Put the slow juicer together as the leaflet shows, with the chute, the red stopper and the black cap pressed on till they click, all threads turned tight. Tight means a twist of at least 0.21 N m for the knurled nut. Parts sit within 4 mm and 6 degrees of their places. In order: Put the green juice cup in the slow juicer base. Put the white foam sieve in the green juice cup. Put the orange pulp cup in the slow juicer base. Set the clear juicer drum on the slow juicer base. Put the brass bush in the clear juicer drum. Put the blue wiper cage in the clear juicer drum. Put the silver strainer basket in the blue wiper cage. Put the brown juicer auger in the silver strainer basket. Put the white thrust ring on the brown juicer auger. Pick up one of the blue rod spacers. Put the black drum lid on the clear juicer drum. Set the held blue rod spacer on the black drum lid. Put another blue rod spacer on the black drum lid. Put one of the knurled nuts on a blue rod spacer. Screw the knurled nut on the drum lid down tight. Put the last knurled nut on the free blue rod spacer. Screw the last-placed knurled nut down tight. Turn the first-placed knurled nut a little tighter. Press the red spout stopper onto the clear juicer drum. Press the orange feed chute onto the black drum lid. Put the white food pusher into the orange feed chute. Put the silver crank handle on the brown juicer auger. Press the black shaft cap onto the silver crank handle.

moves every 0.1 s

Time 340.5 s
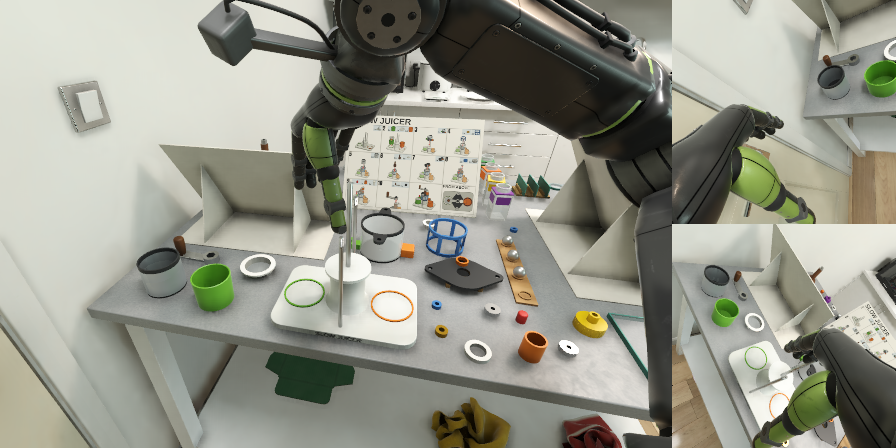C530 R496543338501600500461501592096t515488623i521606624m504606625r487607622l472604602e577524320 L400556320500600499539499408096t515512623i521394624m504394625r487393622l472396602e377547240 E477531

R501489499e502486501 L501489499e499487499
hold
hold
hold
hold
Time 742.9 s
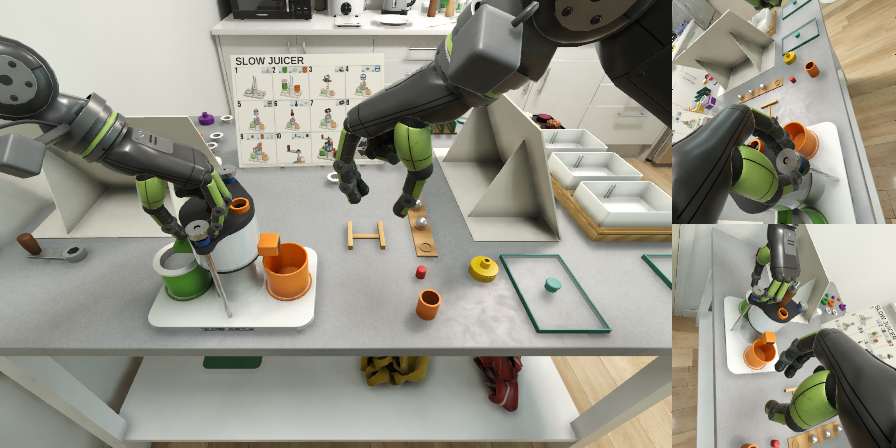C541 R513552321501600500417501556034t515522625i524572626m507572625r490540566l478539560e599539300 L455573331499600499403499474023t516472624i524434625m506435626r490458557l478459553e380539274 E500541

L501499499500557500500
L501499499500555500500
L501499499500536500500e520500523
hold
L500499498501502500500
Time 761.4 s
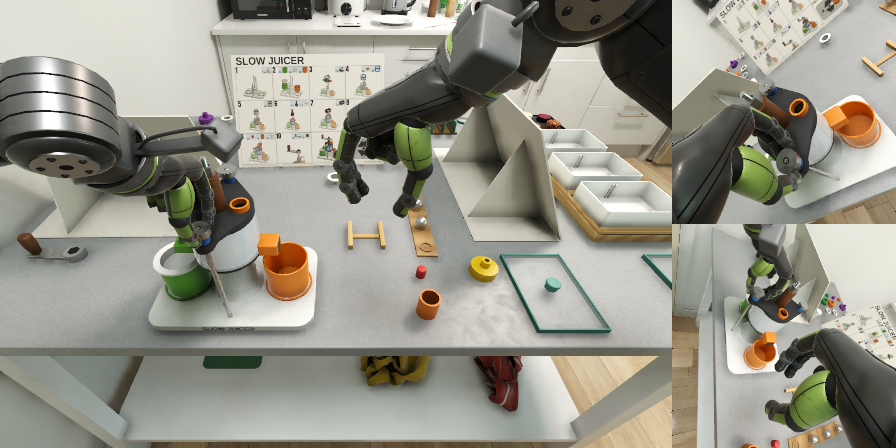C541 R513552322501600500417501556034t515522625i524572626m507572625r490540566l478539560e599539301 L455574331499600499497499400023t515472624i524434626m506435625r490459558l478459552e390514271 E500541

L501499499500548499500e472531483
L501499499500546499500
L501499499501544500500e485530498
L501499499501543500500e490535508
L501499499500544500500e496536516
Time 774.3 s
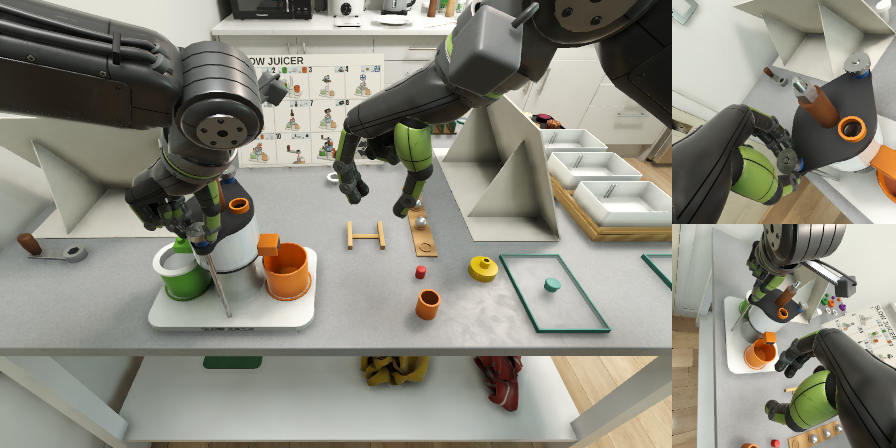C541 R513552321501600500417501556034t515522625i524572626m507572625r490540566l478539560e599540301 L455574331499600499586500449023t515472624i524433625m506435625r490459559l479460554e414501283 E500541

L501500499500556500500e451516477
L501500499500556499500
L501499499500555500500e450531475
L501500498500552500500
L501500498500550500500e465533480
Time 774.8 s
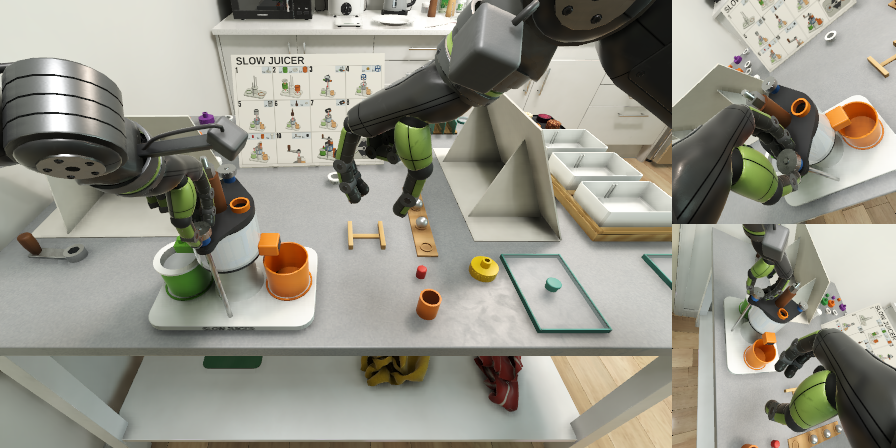C541 R513552322501600500417501556034t515522625i524572626m507572625r490540566l478539560e599539301 L455574331499600499501499400023t515472624i524434625m506435625r490458558l479459552e389514270 E500541

L501499498500547500500
L501499499500545500500
L501500499500544500500e486534502
L501499499500544500500e491540512
L500499499500545500500e497539518
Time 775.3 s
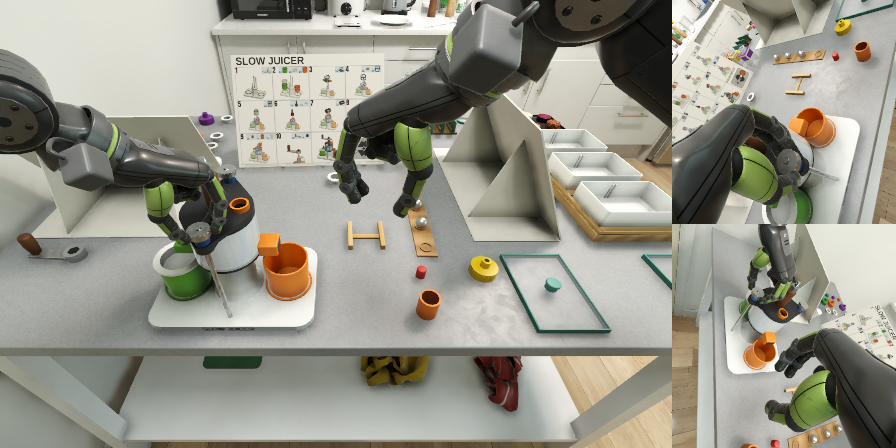C541 R513552321501600500417501556034t515522625i524572626m507572625r490540566l478539560e599539300 L455574331499600499426498433023t515472624i524434625m506435625r490458558l479459552e379532269 E500541

L500500499500550500500i499503500r499499499e506535526
L501500499500554500500t500496499r499499500
L501500498500556500500r500500501l500500501
L501500498500555500500t499495499
L500499499500536500500
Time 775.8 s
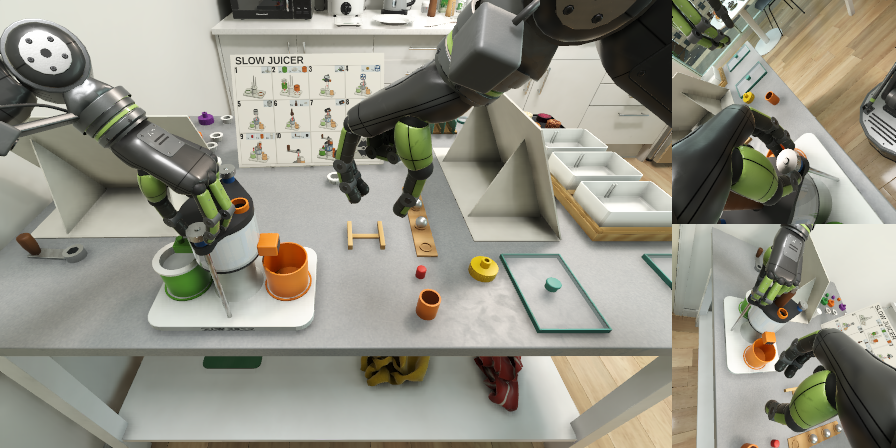C541 R513552321501600500417501556034t515522625i524572626m507572625r490540566l478539560e599539300 L455574331499600500403499525023t515472624i524434626m506435625r490458559l478459553e387543285 E500541

L500499499500514500500
hold
hold
Lm500503499
L500499499500499500500t500498500i500501500m500501500
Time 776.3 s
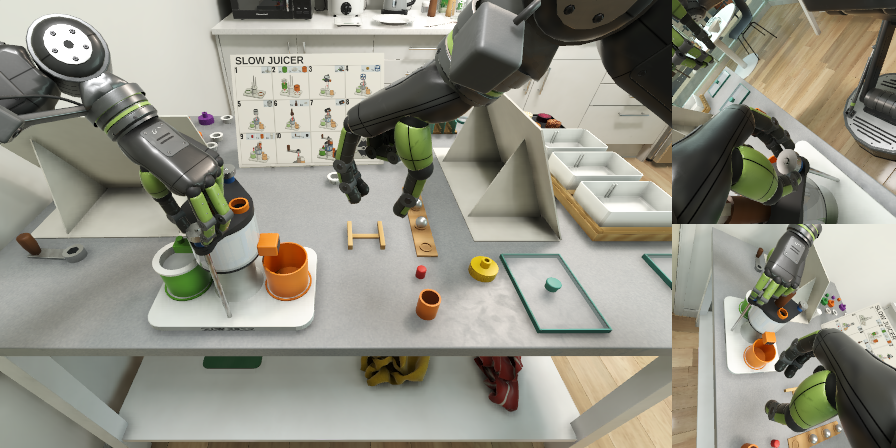C541 R513552321501600500417501556034t515522625i524572626m507572625r490540566l478539560e598539300 L455574331500600500407500537023t515472624i524434626m506435626r490458559l478459553e389543287 E500541

L500499498500497500500t500501500i500499500m500499500
L500499498500493501500t500503500i500497500m500497500
L500500499501487501500t500505500i500495500m500495500
L500499499501480500500t500508500i500493500m500491500r500500502l500501502
L500499498500466500500t500505500m500493500l500501504e482497477
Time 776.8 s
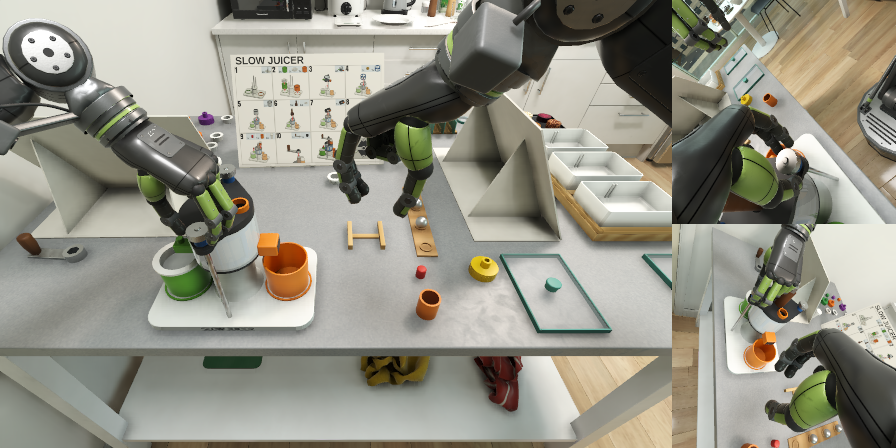C541 R513552321501600500417501556034t515522625i524572626m507572625r490540566l478539560e599539300 L455574331499600500401499511037t515479625i524427626m506427626r490458560l478460554e386544283 E500541

L501499498500452500500m501497500
L501498498501449500500r500500502l501501504
L501498499501451499500e488490477
L501499499500452499500r500500502
L502499499500453500500r500500502
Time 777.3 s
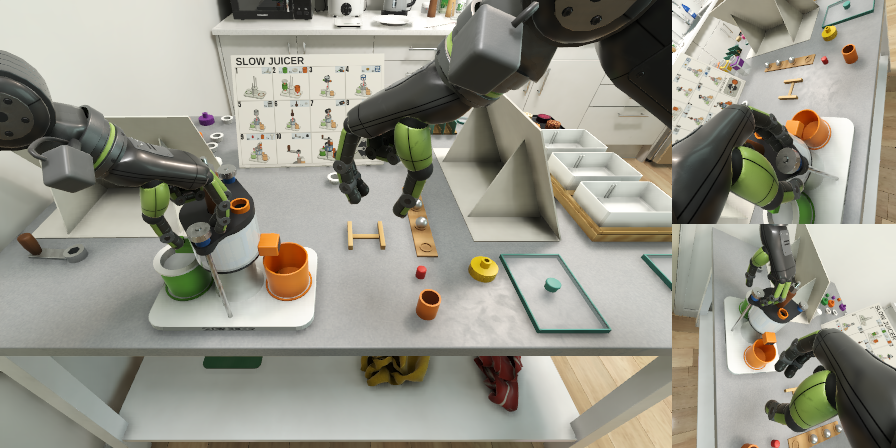C541 R513552321501600500417501556034t515522625i524572626m507572625r490540566l478539560e599539301 L455575331499600499431498428040t515480624i524426626m507426626r490458563l479461559e378539271 E500541

L502499499500453500500i500501500
L502498499501453500500r500500502
L502498499500452500500r500501501e517479518
L502499499500449500500r500501501
L501499499500445501500r500501501
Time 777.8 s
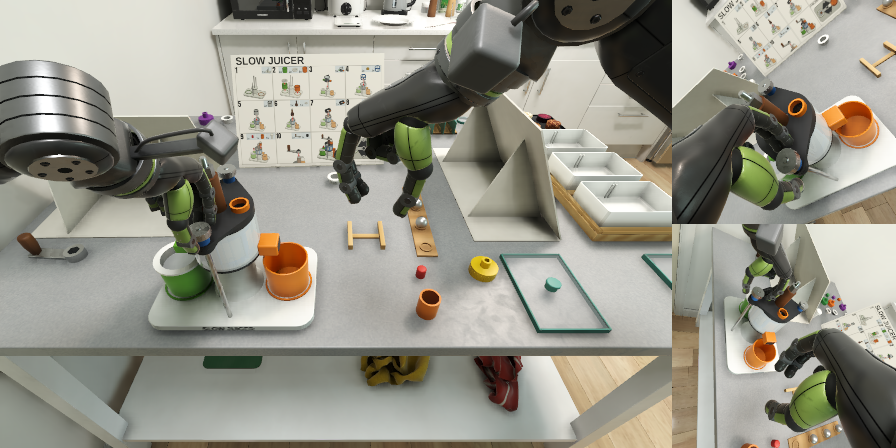C541 R513552322501600500417501556034t515522625i524572626m507572625r490540566l478539560e599539301 L455574331500600499515499401039t515480624i524427626m507426626r490459565l479461559e385530277 E500541

L501499500500444501500e542473534
L502499500500444501500e548464527
L502499499499444501500e553453516
L501498498499444501500e556452507
L500497498500444501500e554461504
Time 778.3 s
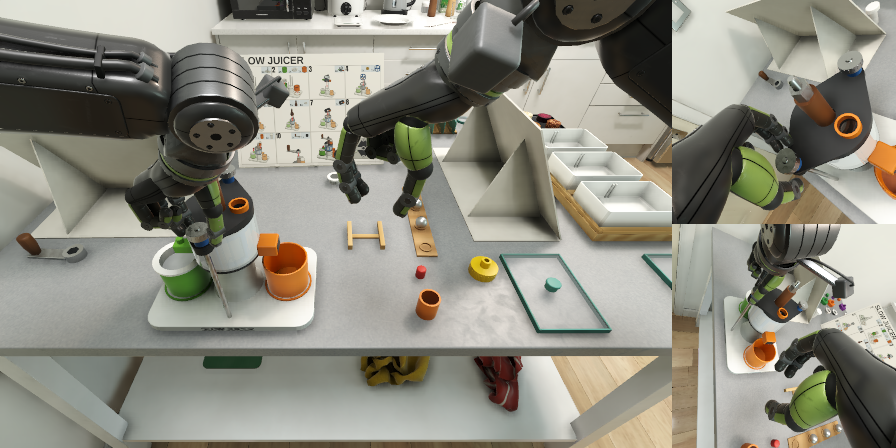C541 R513552321501600500417501556034t515522625i524572626m507572625r490540566l478539560e598539300 L455574331499600499593500463039t515480624i524427626m507426626r490460566l479461559e410510289 E500541

L500498499500445500500e546478507
L500499500500445500500e539488508
L499500500500448500500
L500499500500468500500
hold
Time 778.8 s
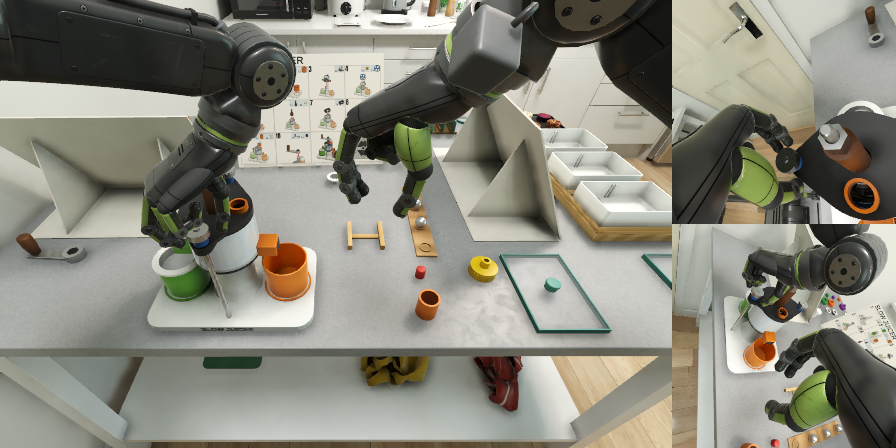C541 R513552321501600500417501556034t515522625i524572626m507572625r490540566l478539560e598539300 L455574331500600499591501542039t515480624i524427626m507426626r490460566l479461559e427504292 E500541

L499498498500499500500
hold
Lt500495500i500507500m500506500
hold
Lt500495500i500507500m500506500
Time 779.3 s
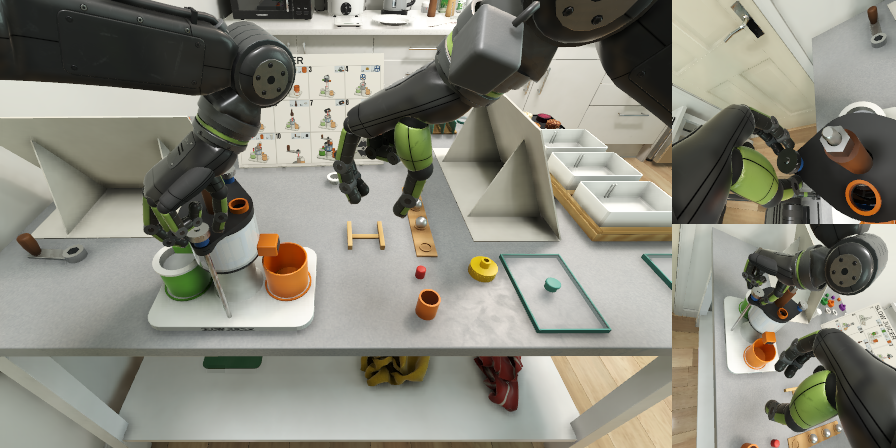C541 R513552321501600500417501556034t515522625i524572626m507572625r490540566l478539560e598539300 L455574331499600499591501542030t515476624i524432626m507431626r490460566l479461559e427504292 E500541

Lt500495500i500502500m500506500
Lt500496500m500501499
Lt500495500
Lt500498500
Lt500497499i499505499m500505499
L500499499500501500500t500494498i499507498m499507499r500500497l500500498
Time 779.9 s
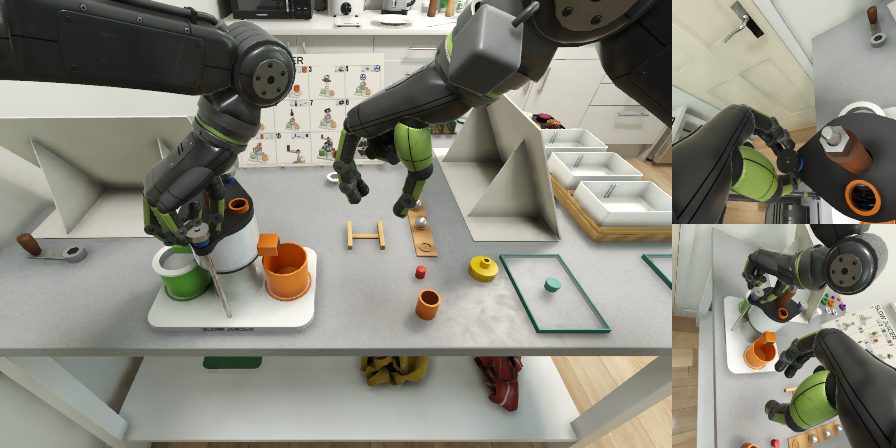C541 R513552321501600500417501556034t515522625i524572626m507572625r490540566l478539560e598539300 L455574331499600499591501542025t515472625i524433626m507432625r490460566l479461559e427504292 E500541

L500499499500508500500t500496499i499506499m499506499
L500499499500517500500i499505499r500500497l501500497
L500499499500532500500t500495499m500504499r500500497e491493491
L501500499500546500500t499493499l501499498
L501499498500552500500t498493498r500500497l500500498
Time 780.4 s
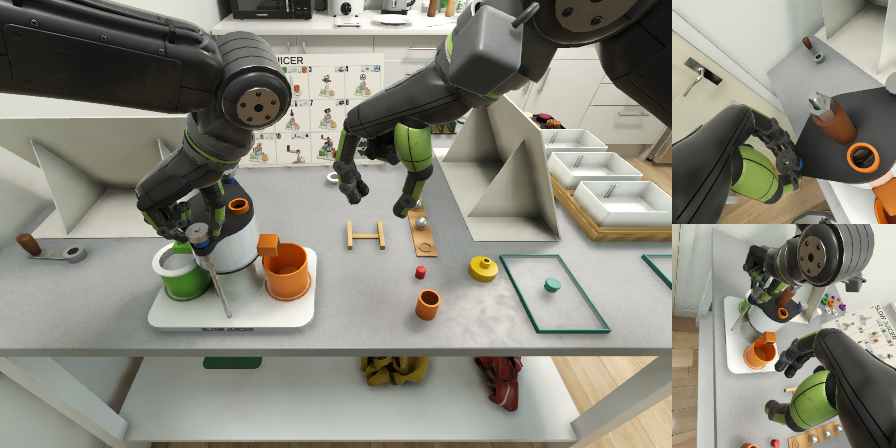C541 R513552321501600500417501556034t515522625i524572626m507572625r490540566l478539560e598539300 L455574331499600499599501488022t517471624i524435626m506434626r491460561l479460555e422502289 E500541

L500499498500553499500l500500498e466500482
L500500498500553499500r499499498l500499498
L500499498500554500500
L500499498501554500500e453518476
L500499498501550500500t496495499r500499499l500499499
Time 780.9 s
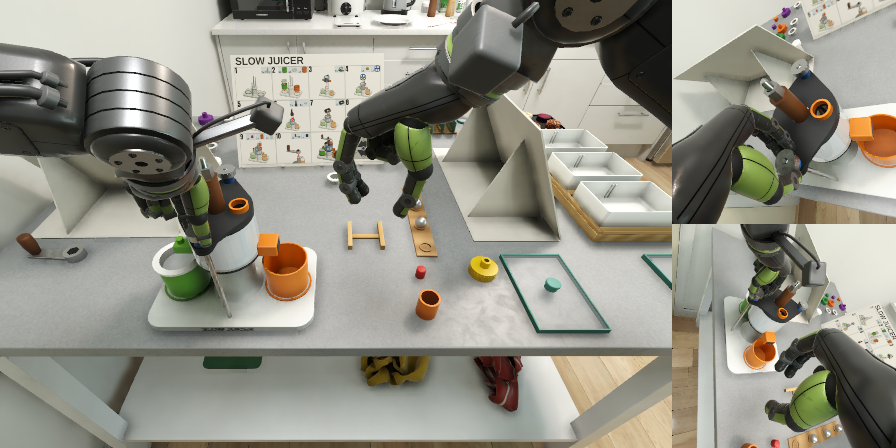C541 R513552321501600500417501556034t515522625i524572626m507572625r490540566l478539560e599539300 L455574331499600499545499411022t517471624i524435626m506434626r490459559l479459553e401506278 E500541

L499499498501531500500
L499499498500512500500
hold
hold
Lt496490497i500506498m501505498
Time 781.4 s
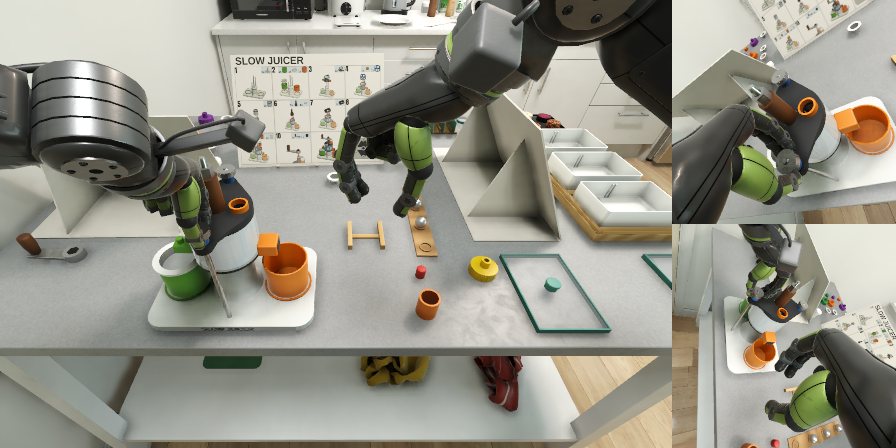C541 R513552321501600500417501556034t515522625i524572626m507572625r490540566l478539560e598539300 L455574331499600499527499404023t515472624i524434626m506434626r490458558l478459552e394511274 E500541

L500500499500502500500t498477492i499512496m500511495r500500501l500501501
L500499499500511500500t502465485i497519493m499517492
L500499499500521500500t504466485r500499499l500500499
L500499499500525499500t505463483i497521492m500518492e481515488
L500499499500525499500r500499498
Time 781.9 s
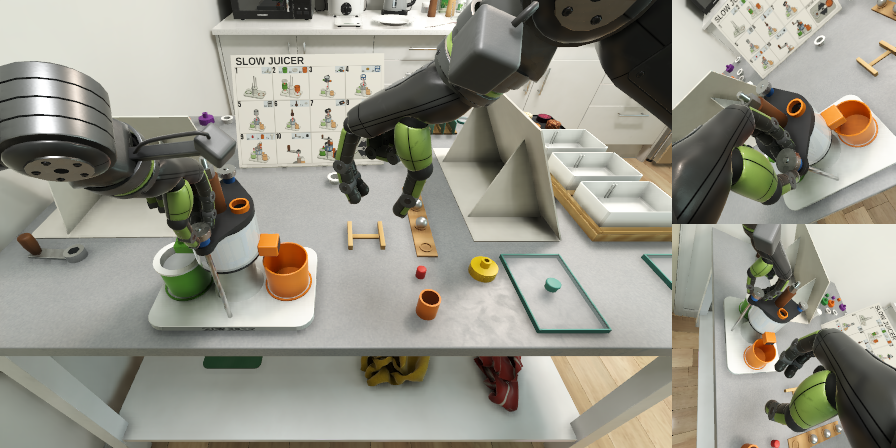C541 R513552321501600500417501556034t515522625i524572626m507572625r490540566l478539560e599540300 L455575331499600499497499400019t514470624i524435625m506436625r490457557l478459552e388516271 E500541

L501499499501525500500l500499499
L502499498501526500500m499516492
L502499498500526500500
L502498498500526500500
L502498498500526500500
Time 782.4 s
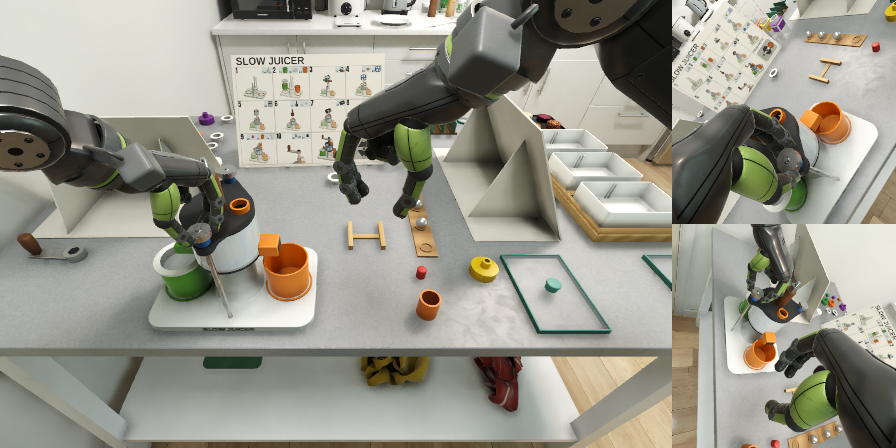C541 R513552321501600500417501556034t515522625i524572626m507572625r490540566l478539560e599540300 L455575331499600499452499412019t515470624i525435625m506437624r490457556l478458551e381525266 E500541

L502499498500524500500
L502498498500516500500
Lm500514493e501499500
hold
hold
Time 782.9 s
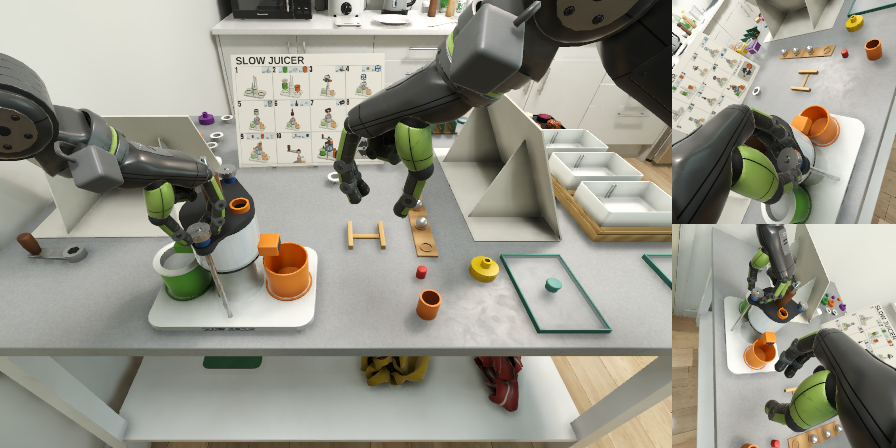C541 R513552321501600500417501556034t515522625i524572626m507572625r490540566l478539560e599539300 L455574331499600500437499422019t517470624i526435625m506437624r490457556l478458551e380527266 E500541

L503499498500511500500
L503499498500520500500
L503498498500515500500t498464483m500514494
hold
L503498497500502500500
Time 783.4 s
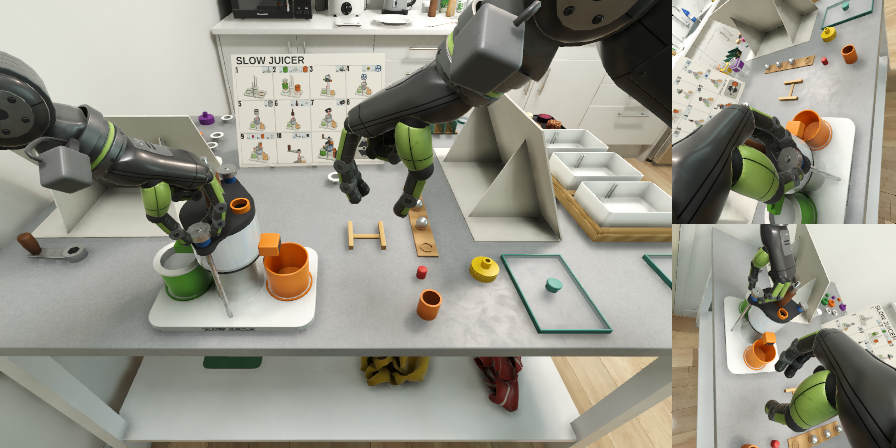C541 R513552321501600500417501556034t515522625i524572626m507572625r490540566l478539560e599539300 L455574331499600500424499435018t520470624i526435625m506438624r490457556l478458551e380529267 E500541

hold
hold
L503498497499508500500t495464482i495522491
L503498497499515500500
L503498497500512500500
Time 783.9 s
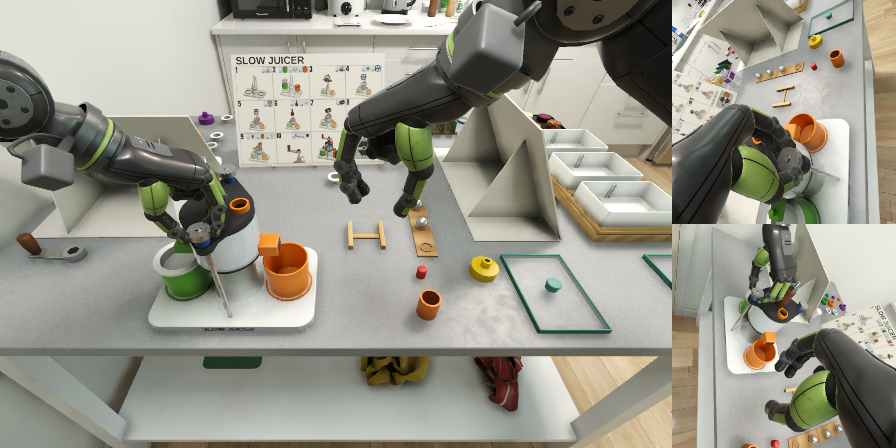C541 R513552321501600500417501556034t515522625i524572626m507572625r490540566l478539560e599539300 L455574331500600500416500445018t519469624i525435625m506438625r490457556l478458551e379531268 E500541

hold
hold
L503498497499509501500t494465483
L503498497499515501500
L503498497500512500500
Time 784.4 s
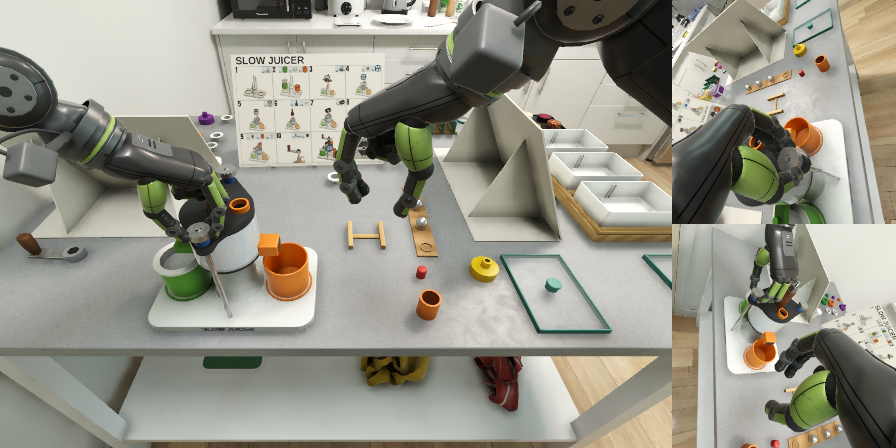C541 R513552321501600500417501556034t515522625i524572626m507572625r490540566l478539560e599539300 L455574331499600500410499457018t519469624i525434626m505438624r490457556l478458551e380532269 E500541

hold
L503498496t493464482i496523491m500513494
hold
L503498496499503501500t492465482
L503498497499509501500e504497506
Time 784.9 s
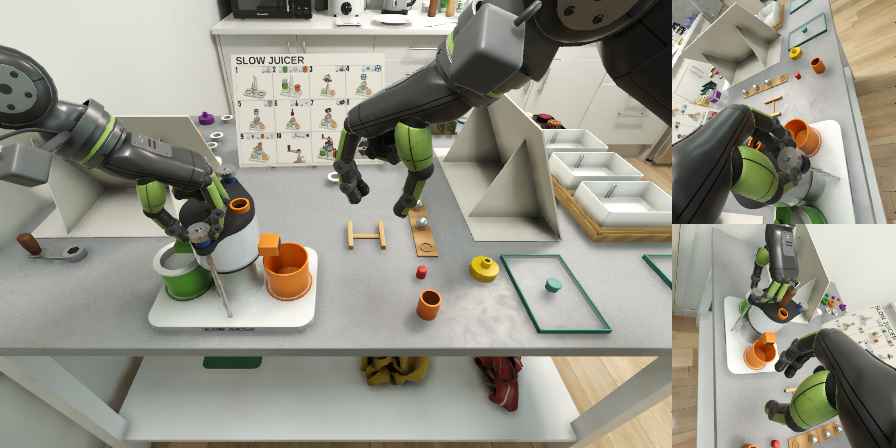C541 R513552321501600500417501556034t515522625i524572626m507572625r490540566l478539560e599539300 L455574331499600500408500461018t517469624i526435625m505438625r490457556l478458551e380532270 E500541

L503498497499515500500
L503498497500512500500
hold
hold
L503498497499509501500
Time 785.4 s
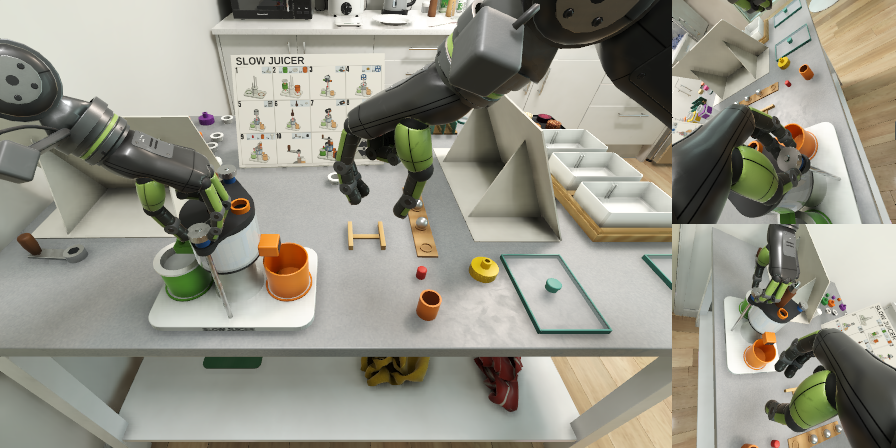C541 R513552321501600500417501556034t515522625i524572626m507572625r490540566l478539560e599539300 L455575331500600501404500473018t517469623i526434625m505438625r490457556l478458551e381533271 E500541

L503498497499516501500
L503498497499513500500t493465483i494523491
L503498496
hold
hold
L503498497500509501500
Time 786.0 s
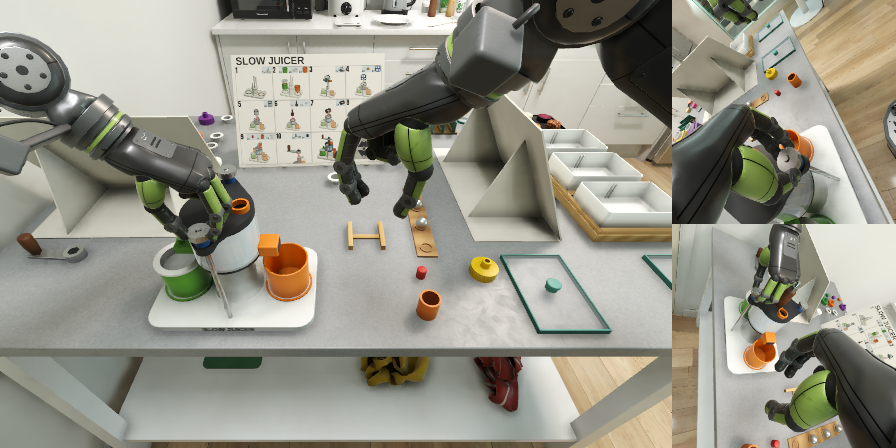C541 R513552321501600500417501556034t515522625i524572626m507572625r490540566l478539560e599539300 L455575331500600500401500485018t517469623i523434626m504438625r490457556l478458551e382534274 E500541

L503498497500516501500t492465483
L503498497499513501500
Lt495464483i497528490m502515494
Lt517476489i498524491m500514492
Lt515487495i498520492m499516492
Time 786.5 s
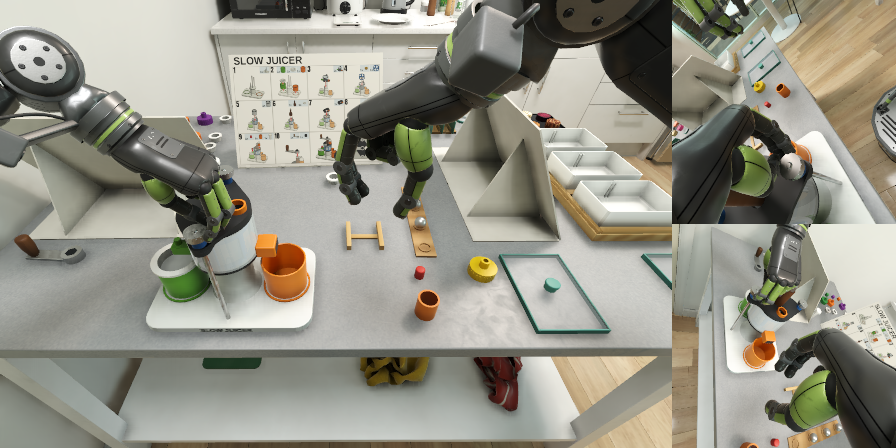C541 R512552321501600500417501556034t515522625i524572626m507572625r490540566l478539560e598539300 L456574331500600500400500501000t503445614i523443624m507442624r490457556l478458551e383534277 E500541

Lt513488495i497516493m498516492
Lt510498500i497508496m499509495r500501502l501501501
Lt505518507i500494500m500495499r500502504l501501503
Lt510533510i501484501m501486501r500501506l501503506
Lt511537510i501484501m501486501r500501504l501502507
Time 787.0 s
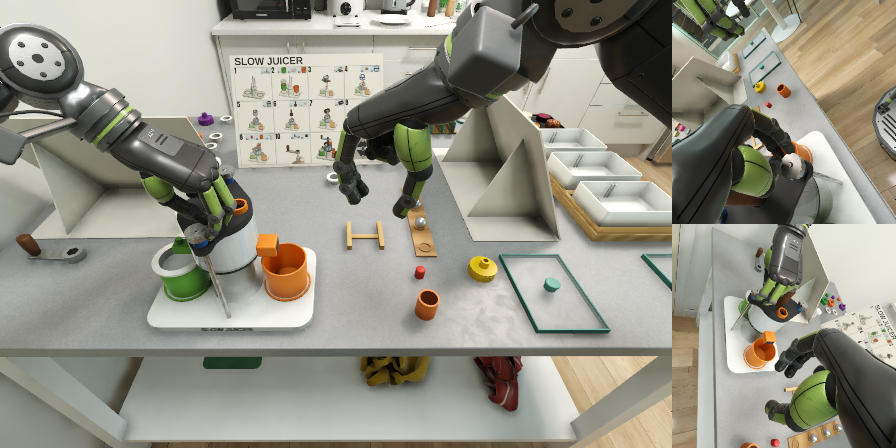C541 R512552321501600500417501556034t515522625i524572626m507572625r490540566l478539560e598539300 L456573332500600501400500501000t503450616i523437624m506436624r490459560l479460554e383534278 E500541

Lt514539509i500488501
Lt516538506i500496500r500500502l500500502
Lt516530503r500500502l500500501
Lt504504500i500501500
L501500499t497490500r500500502
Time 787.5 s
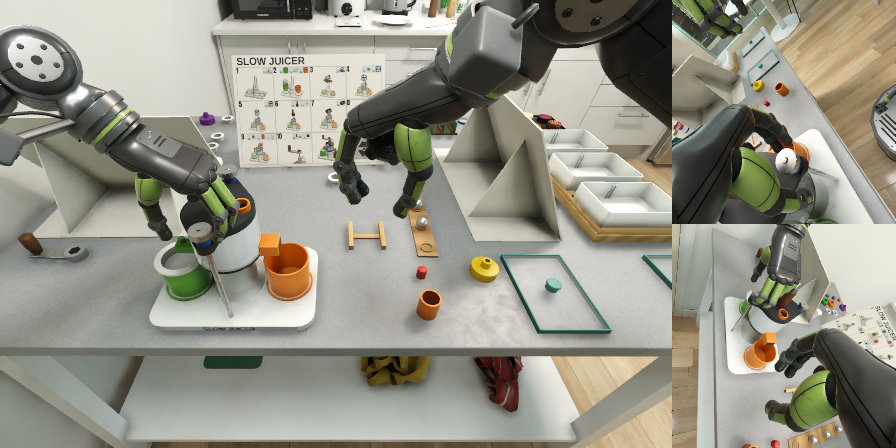C541 R513552321501600500417501556034t515522625i524572626m507572625r490540566l478539560e599539300 L455574331500600500400500501053t521494624i524426625m507427625r490459564l479461559e384534278 E500541

Lt495487500
Lt496491500r500501501
hold
hold
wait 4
L501498499
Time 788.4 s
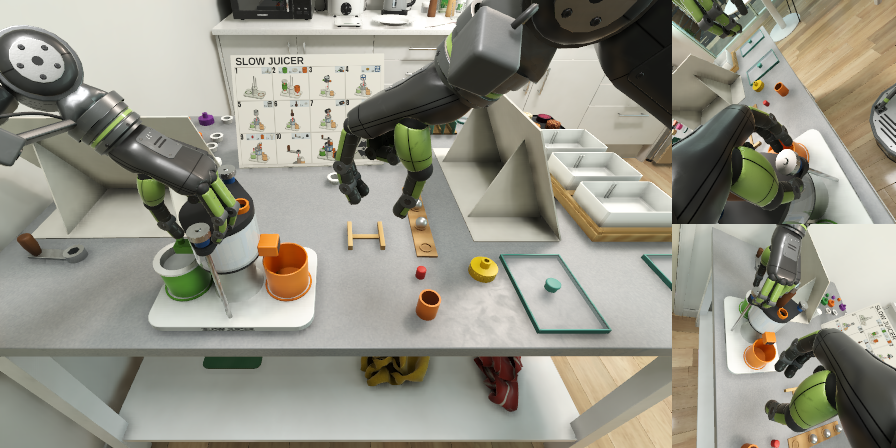C541 R513552321501600500417501556034t515522625i524572626m507572625r490540566l478539560e599539300 L455575331499600499400499501039t515480624i524426625m507427625r490460566l479461560e384534278 E500541

hold
hold
L501499499
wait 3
L501499499500499500500
L501499499500497500500e499497497
L500499499500494500500e498496495
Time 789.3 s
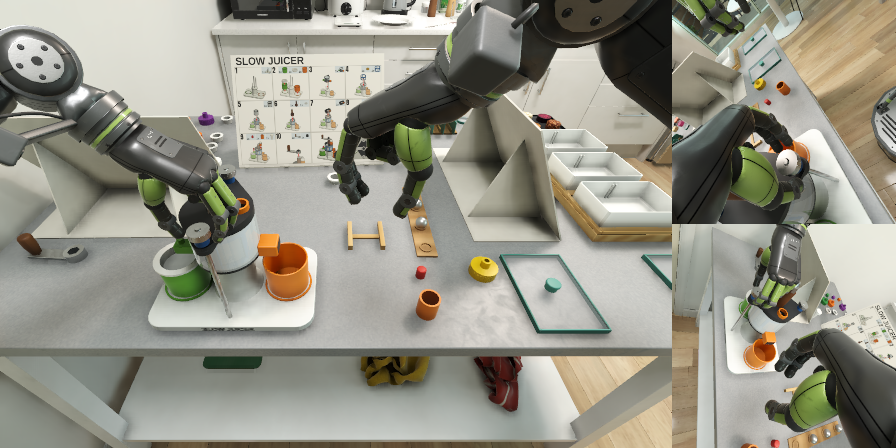C541 R513552321501600500417501556034t515522625i524572626m507572625r490540566l478539560e599539300 L455574331499600499400499498039t515480624i524426625m507427625r490460566l479461560e384533277 E500541

L500498499501488500500
L501499499501480500500
L501499498500468500500
L501499498500458500500e492489479
L501498498500456500500e496481480
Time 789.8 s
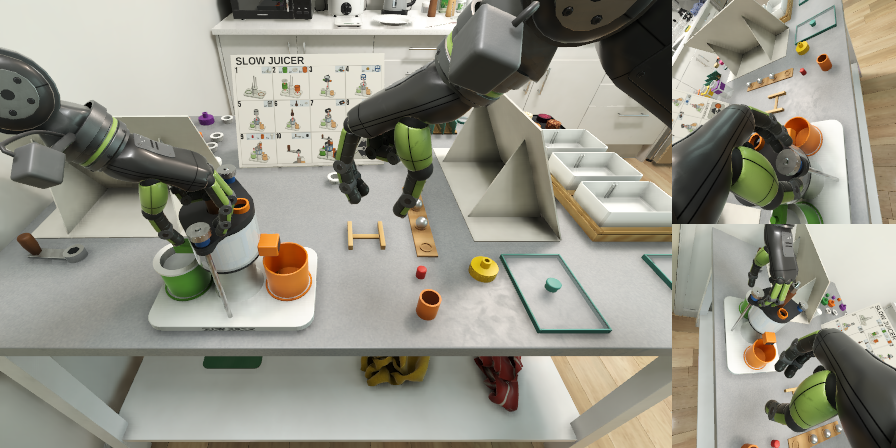C541 R513552321501600500417501556034t515522625i524572626m507572625r490540566l478539560e599539300 L455574331499600499416499446039t515480624i524426625m507427625r490460566l479461560e380530269 E500541

L501498498500457500500
L502498499500458500500
L502499499500458500500e511477500
L501499500500462500500
L501498500501477500500
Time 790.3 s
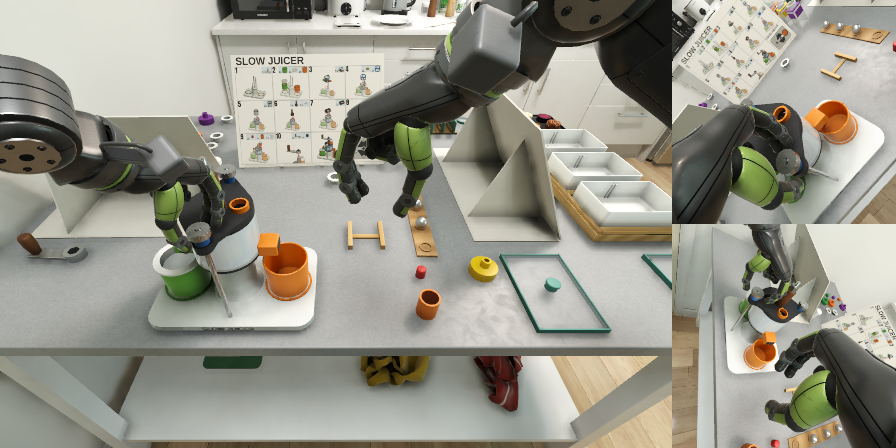C541 R513552322501600500417501556034t515522625i524572626m507572625r490540566l478539560e599539301 L455574331499600499469499405039t515480624i524426625m507427625r490460566l479461560e383519266 E500541

hold
hold
Lm500501500
Lt500496500i500504500m500504500
hold
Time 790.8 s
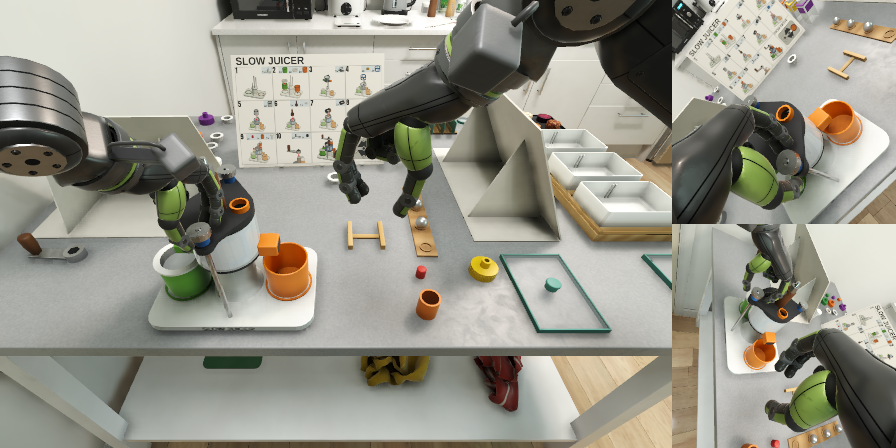C541 R513552321501600500417501556034t515522625i524572626m507572625r490540566l478539560e599539300 L455574331499600499476499403035t515478624i524428625m507429625r490460566l479461560e384518267 E500541

Lt500495500i500504500m500504500
Lt500496500i500504500m500504500
Lt500496500i500504500m500504500
Lt500496500i500504500m500504500
Lt500495500i500504500m500499500
Lt500499500i500499500m500501500
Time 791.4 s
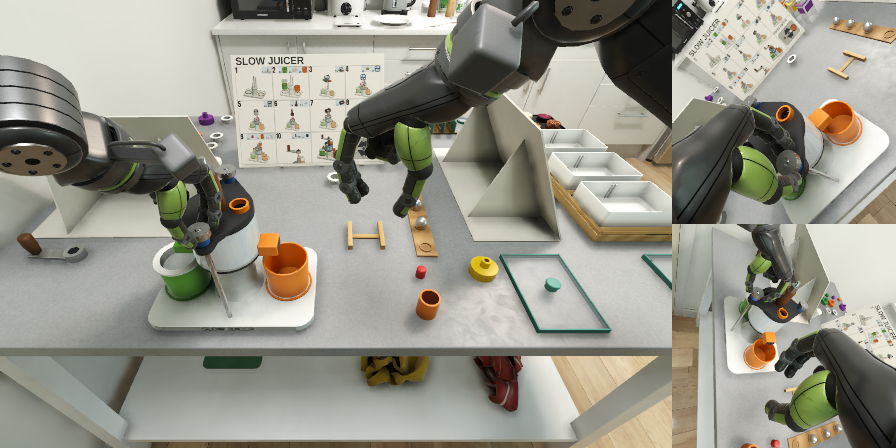C541 R513552321501600500417501556034t515522625i524572626m507572625r490540566l478539560e599539300 L455574331499600499476499403025t515473625i524434625m507433625r490460566l479461560e384518267 E500541

Lt501484495i499506498m499508497r500499499l500500499
Lt503471489i498513496m499515494r500500497l501500497
Li498514496
Lt503473490i498514496m500514495r500500497l501499497
L501499499r500500497l501500497
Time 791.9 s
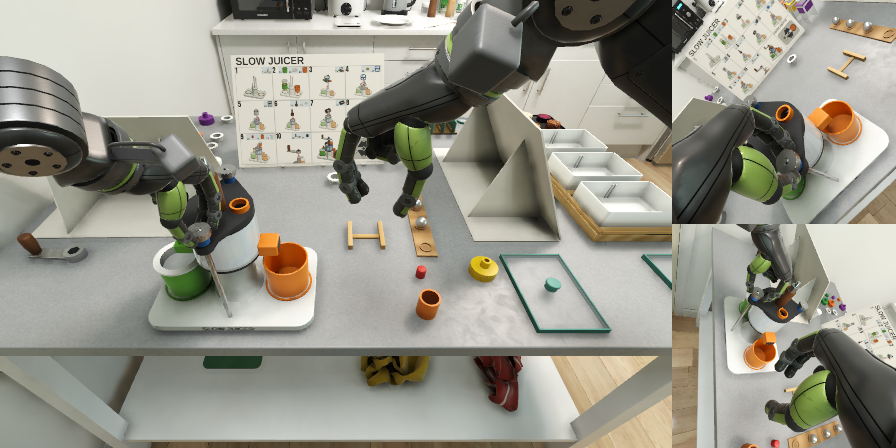C541 R513552322501600500417501556034t515522625i524572626m507572625r490540566l478539560e599539301 L455574331499600499476499403021t515471624i524435625m506435625r491460562l479461556e384518267 E500541

hold
Lr500500497l500500498
L501499499500501500500
Lr499499497l500499498
hold
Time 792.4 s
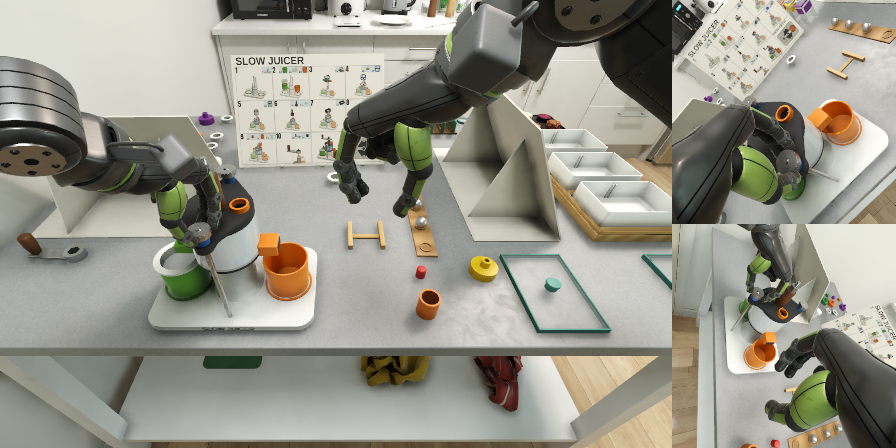C541 R513552322501600500417501556034t515522625i524572626m507572625r490540566l478539560e599539301 L455574331499600499475499403021t515471624i524435625m506435625r490460558l479460553e384518267 E500541

L501499499500506500500
L501499499500514500500r500499499l500499499
L501499499500519500500
L501499499500520500500t502469487i498515495m500514494r500499499l500499499
L502499498500520500500t500466485i498517494m500516493r500499499
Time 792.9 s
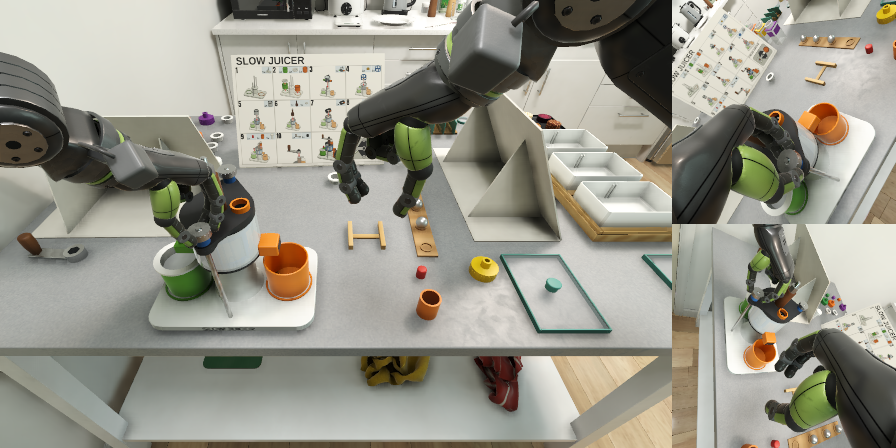C541 R513552321501600500417501556034t515522625i524572626m507572625r490540566l478539560e599539300 L455574331499600499449499414020t520470624i524436625m506436625r490458557l478459551e382523266 E500541

L502499498500520500500t499463482i497519493m500517492
L502499499500515500500r500498499
L501499499500507500500t496467485i498515494m499516492
Lt496464483i498517494m499518492
L501499499500501500500
Lt495464483
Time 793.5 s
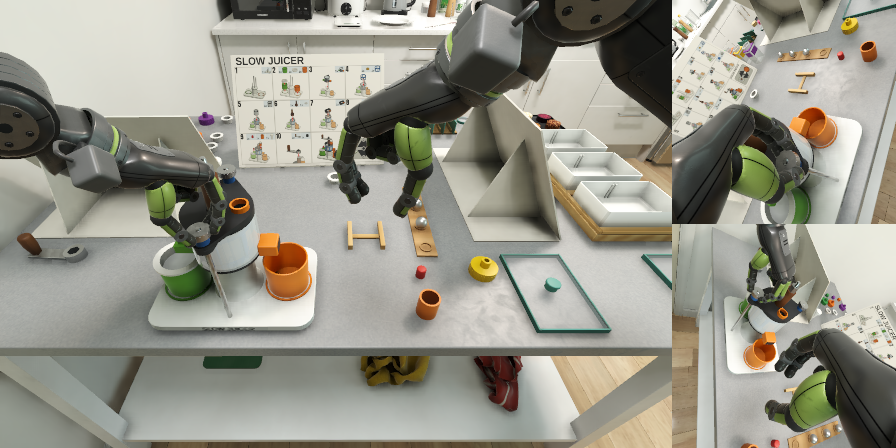C541 R513552322501600500417501556034t515522625i524572626m507572625r490540566l478539560e599539301 L455574331499600499435499424018t521469624i523437625m507436625r490457556l478459551e380526266 E500541

hold
L501499499500505500500
L501499499500513500500
L500499499500513500500t493464483
hold
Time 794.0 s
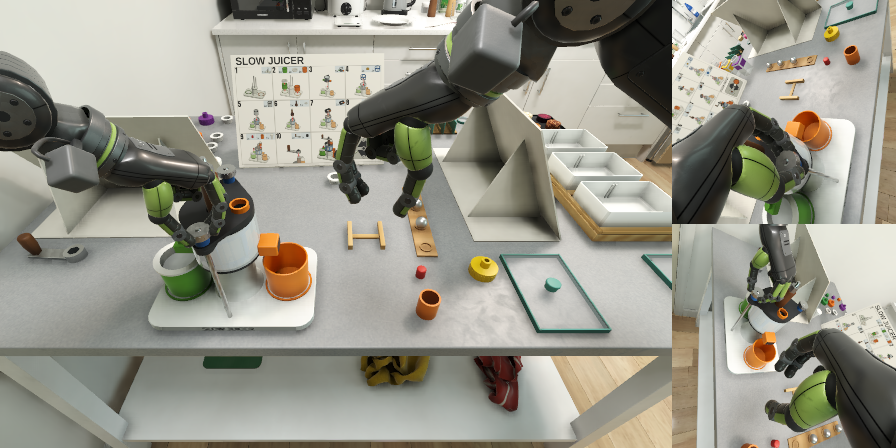C541 R513552322501600500417501556034t515522625i524572626m507572625r490540566l478539560e599539300 L455574331499600499425499434018t522469624i523437625m507436625r490457556l478459551e380528267 E500541

hold
L500499499500502500500t491464483
L500499499500509500500
L500499499500514500500t490465483
L500499499500511500500
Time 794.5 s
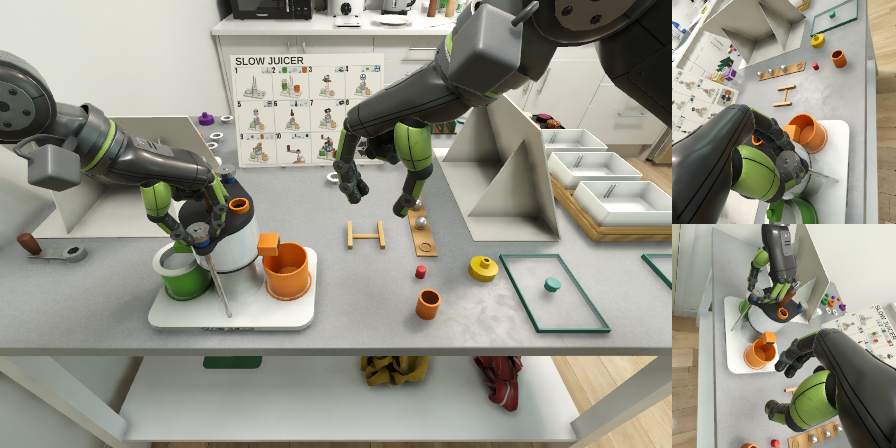C541 R513552322501600500417501556034t515522625i524572626m507572625r490540566l478539560e598539301 L455574331500600499418499443017t523469624i523437625m507436625r490457556l478459551e379529268 E500541

Lt488465482
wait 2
Lt493482494i500509497m499509496
Lt500501500i500501500m500501500
Lt500502500i500498500m500498500
Lt499504500i499496500m501496500
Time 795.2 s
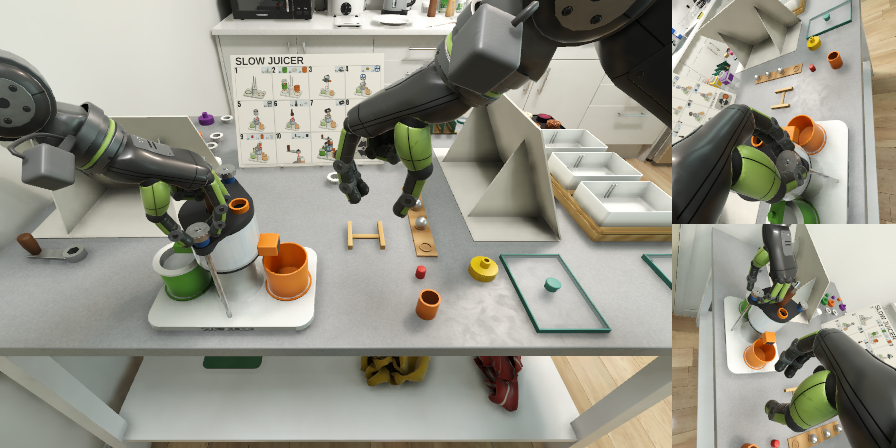C541 R513552321501600500417501556034t515522625i524572626m507572625r490540566l478539560e599539300 L455574331500600499417499445022t524471624i523434625m506434625r490457556l478459551e379530268 E500541

L501499499t496510500i499490500m501490500r500501502l500501501
Lt493511500i500489500m500490500r500504504l501503503
Lt493508500i501495500m500494500r500501505l500502505
Lt495502500m500499500r500501503l500501503
Lm500501500r499499505l500500502
